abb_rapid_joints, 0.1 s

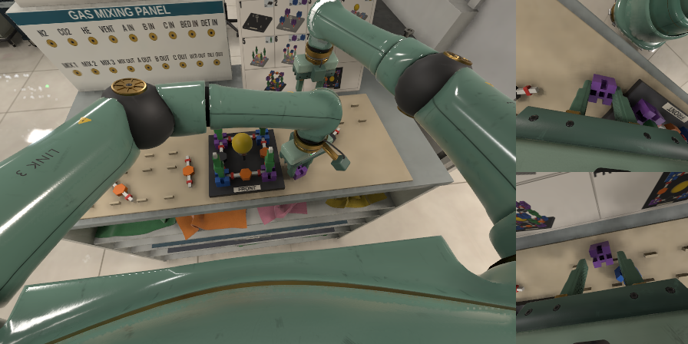R joints 80 16 -74 39 104 -104 51, 631 -225 939, 1 -1 -100, 5 -100 1, 51. L joints 82 -15 -101 72 109 -95 -40, 375 -146 912, 0 0 -100, -39 92 0, 36. Torso joints 371. Base. Camera 119 -7 1389, 47 -5 -88, -11 -99 0
T_ROB_R: MoveAbsJ [80.1,16.3,-73.8,39.3,103.5,-103.6,51.1], vmax, fine, tool0;
T_ROB_R: g_MoveTo 50.5;
T_ROB_L: MoveAbsJ [82.3,-14.7,-100.6,72.0,108.7,-95.3,-39.6], vmax, fine, tool0;
T_ROB_L: g_MoveTo 35.5;
Set_torso [370.8];
Set_base [0.0,0.0,0.0];

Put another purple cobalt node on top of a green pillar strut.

T_ROB_L: MoveAbsJ [83.2,-14.4,-100.2,72.7,109.6,-95.9,-39.1], vmax, fine, tool0;
T_ROB_L: g_MoveTo 0.0;
Set_base [0.1,-0.2,0.0];
